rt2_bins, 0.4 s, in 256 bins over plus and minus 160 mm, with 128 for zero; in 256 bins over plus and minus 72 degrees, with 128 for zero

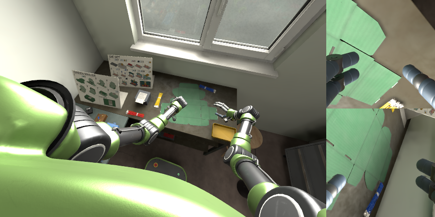R 657 -213 929, 39 79 -47, 21 42 88, 88, tips 0 -53 145, 12 52 147, -12 52 147. L 523 133 824, 13 9 -99, -68 74 -2, 54, tips 0 36 146, 12 -35 146, -12 -34 147. Base. Head 20 61. Camera 96 22 1756, 45 17 -88, 35 -94 0

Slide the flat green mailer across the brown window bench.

0 128 127 128 128 128 128 76 128 128 128 128 128 128 128 128 128 135 96 131 130 127 115 146 128 128 128 128 128 128 128 128 128 128 128 128 128 128
